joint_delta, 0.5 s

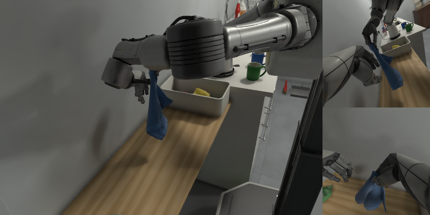R joints 54 22 -64 121 18 -83 110, 554 142 376, 4 60 -80, 100 -5 1, 0, tips 18 47 133, 18 63 136, 6 57 134, -11 55 131. L joints 70 85 -80 110 146 -41 -66, 545 286 345, -2 -28 -96, -26 93 -27, 28, tips 15 -28 134, 24 -72 135, 7 -73 135, -11 -73 131. Torso joints 927. Camera 139 1014 818, 35 -77 -54, -92 -38 -6

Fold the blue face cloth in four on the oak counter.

R535499498501546445480500t503529485i503477491m500493497r500500500 L529533452502505538626501t500500500i501499500m500500500r500500500 T501
